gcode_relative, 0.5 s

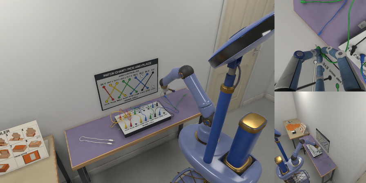R 644 -126 184, 45 -45 -77, 17 89 -42, 7, tips 0 -9 144, 12 5 146, -12 4 146. Base. Camera -387 836 1157, 69 -44 -57, -57 -82 -6

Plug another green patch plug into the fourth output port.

G91 G1 X8.9 Y95.6 Z5.1 A21.0 B-11.5 C-20.7 S0.0
M100 (index) -0.2 0.9 -0.7
